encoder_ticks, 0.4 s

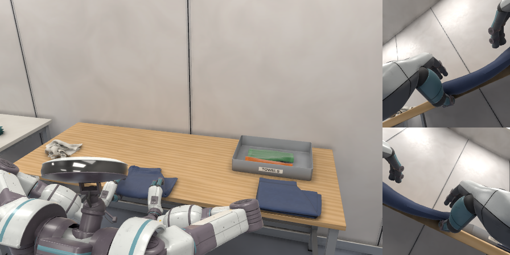R joints 116 33 -112 121 -39 -90 112, 761 29 832, 91 17 -38, 38 3 92, 54, tips 22 22 153, 30 96 155, 6 97 154. L joints -47 123 44 125 -46 -86 130, 761 239 821, 93 -4 -37, -37 -4 -93, 69, tips 21 -14 153, 30 -103 155, 6 -103 155. Torso joints 252. Base. Camera -562 -559 1799, 88 27 -40, 28 -96 -2
3371,2428,770,3426,1600,1027,3319,54,22,22,153,30,96,155,6,97,154,1511,3450,2550,3471,1527,1067,3533,69,21,-14,153,30,-103,155,6,-103,155,252,0,0,2048

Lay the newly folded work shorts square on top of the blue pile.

3384,2431,774,3437,1614,1027,3313,44,22,26,153,30,89,155,6,89,155,1529,3440,2553,3486,1537,1078,3521,50,21,-25,153,30,-94,155,6,-93,155,253,0,0,2048
